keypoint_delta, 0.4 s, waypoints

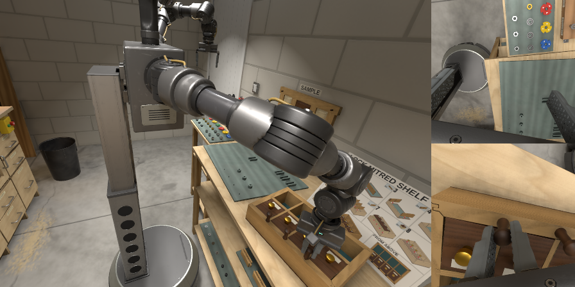R 329 540 374, 0 100 0, -85 0 53, 18. L -42 148 1322, 0 100 0, 100 0 5, 110. Base. Camera 1519, 4 47 88, 100 -8 0

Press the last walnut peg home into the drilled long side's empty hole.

R500513500485500510515500491 L500500500 B500500500
